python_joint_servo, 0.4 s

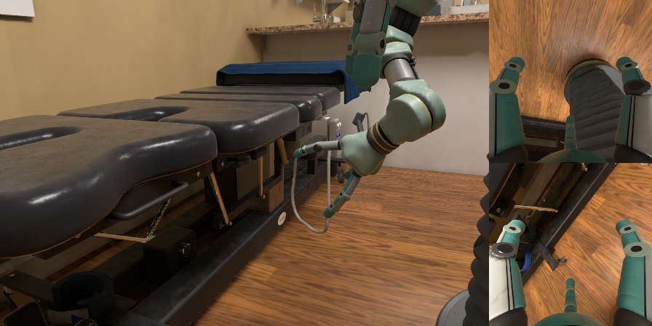R joints 15 49 -79 103 32 -117 -23, 287 -433 474, 32 -67 -66, -61 38 -69, 142, tips 0 -82 147, 71 41 147, -71 41 147. L joints 91 9 -108 96 -116 86 -28, 452 -16 726, 0 0 -100, 0 -100 0, 142, tips 0 82 147, 71 -41 147, -71 -41 147. Torso joints 223. Camera 687 258 737, -29 -92 -27, -95 31 -3
right.servo_j([0.253, 0.864, -1.380, 1.798, 0.555, -2.040, -0.406])
right.gripper.move(0.142)
right.move_thumb(0.000, -0.082, 0.147)
right.move_index(0.071, 0.041, 0.147)
right.move_middle(-0.071, 0.041, 0.147)
left.servo_j([1.592, 0.165, -1.876, 1.684, -2.025, 1.508, -0.490])
left.gripper.move(0.142)
left.move_thumb(0.000, 0.082, 0.147)
left.move_index(0.071, -0.041, 0.147)
left.move_middle(-0.071, -0.041, 0.147)
torso.move(0.223)

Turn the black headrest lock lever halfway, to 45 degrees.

right.servo_j([0.306, 0.770, -1.614, 1.456, 0.234, -1.964, -0.563])
